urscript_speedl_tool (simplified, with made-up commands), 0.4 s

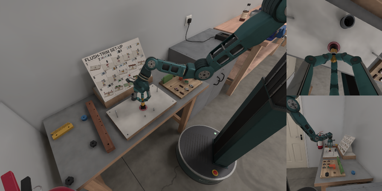R -32 611 552, 1 100 0, 84 -1 54, 11, tips 0 -15 152, 11 6 152, -12 7 152. Base. Camera 709, -3 72 69, 100 5 0

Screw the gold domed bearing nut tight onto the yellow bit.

speedl(in_tool([-0.001, 0.000, -0.006, 0.01, 0.00, 0.69]), a=5)
rq_move(233)
set_thumb([0.000, -0.039, 0.017])
set_index([0.043, 0.023, 0.025])
set_middle([-0.049, 0.027, 0.029])
set_base([0.000, 0.000, 0.000])
